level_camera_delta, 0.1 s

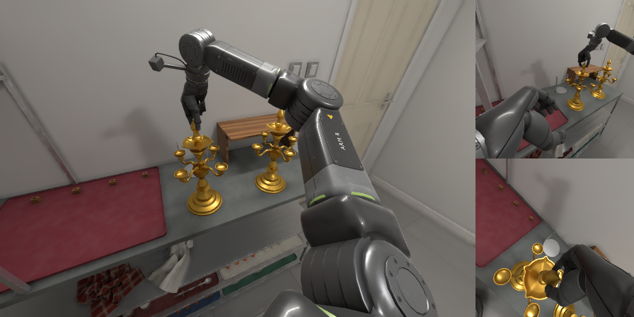R -134 232 533, 15 96 -22, -54 26 80, 14, tips 15 26 124, 15 67 126, 6 43 67, -9 40 59, -21 40 54. L -403 221 118, 65 71 26, 17 20 -97, 40, tips 15 -20 124, 21 -74 125, 4 -74 125, -12 -75 122, -27 -77 109. Base. Head -47 33. Camera 586, 1 56 83, 100 -2 0

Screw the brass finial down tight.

R501500500500555500486t502509498i501490497m500500497r499501498l500501498 L500500500500500500501t500500500i500500500m500500500r500500500l500499500 B500500500
